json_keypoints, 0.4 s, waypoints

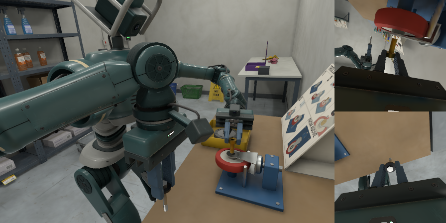R 352 -325 173, 0 0 -100, -13 -99 0, 25. L 425 -46 133, 13 -96 -23, 99 14 -2, 21. Base. Camera 500 -570 419, -44 83 -35, 89 44 -7
{"right": {"points": [351.3, -325.4, 292.9, 354.7, -303.1, 172.9, 348.9, -347.6, 172.8]}, "left": {"points": [409.8, 69.6, 160.4, 445.1, -43.3, 132.0, 404.9, -48.8, 133.0]}, "base": [0.0, 0.0, 0.000]}

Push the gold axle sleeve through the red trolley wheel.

{"right": {"points": [351.1, -325.0, 292.7, 352.8, -315.2, 172.7, 350.2, -335.1, 172.7]}, "left": {"points": [412.0, 73.3, 159.5, 436.8, -41.1, 131.2, 416.8, -43.7, 131.7]}}
